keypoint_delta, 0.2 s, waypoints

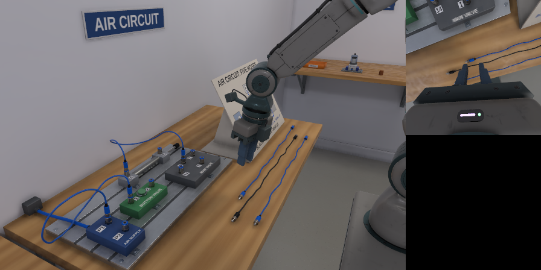R 113 399 740, -12 99 11, 68 0 74, 25. Base. Camera 516, 0 41 91, 100 0 0

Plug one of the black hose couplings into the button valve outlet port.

R491504501513502490522502481 B500500500
